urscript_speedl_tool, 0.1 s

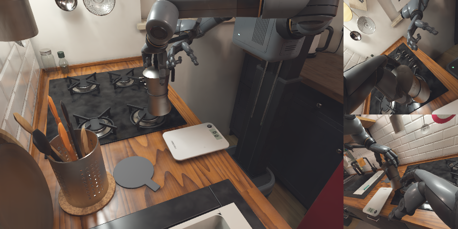R 59 361 861, 32 55 -77, -92 -2 -40, 88, tips 17 -5 124, 28 99 124, 6 99 124, -13 41 66. L -42 329 689, 2 100 1, 38 0 -93, 78, tips 16 0 124, 28 -97 125, 6 -94 125, -14 -43 56. Camera 536, 1 58 81, 100 -2 0

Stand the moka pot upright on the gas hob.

speedl(in_tool([-0.006, -0.001, -0.009, -0.03, 0.00, 0.02]), a=5) # right
rq_move(21) # right
set_thumb([0.000, 0.000, 0.000]) # right
set_index([0.000, 0.000, 0.000]) # right
set_middle([0.000, 0.000, 0.000]) # right
set_ring([0.000, 0.000, 0.000]) # right
speedl(in_tool([-0.002, -0.014, 0.000, 0.00, 0.00, 0.00]), a=5) # left
rq_move(86) # left
set_thumb([0.000, 0.000, 0.000]) # left
set_index([0.000, 0.000, 0.000]) # left
set_middle([0.000, 0.000, 0.000]) # left
set_ring([0.000, 0.000, 0.000]) # left
